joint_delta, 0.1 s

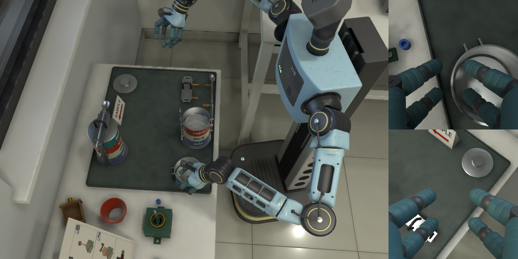R joints 47 72 -30 116 -98 77 -82, 516 -289 236, 50 27 -82, 47 -88 0, 34, tips 19 -25 131, 19 25 131, -19 25 131, -19 -26 131. L joints 34 67 -47 118 -122 57 -71, 510 229 74, 51 -27 -82, -47 -88 0, 21, tips 18 19 131, 19 -19 131, -19 -19 131, -19 19 131. Torso joints 718. Base. Camera 548 710 1260, -8 -50 -87, -99 15 0

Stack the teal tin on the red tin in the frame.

R500500500500500500500501i500500500m500500500r500499500 L472485481473464461498489t500495498i500509497m500510496r500491497 B500500500
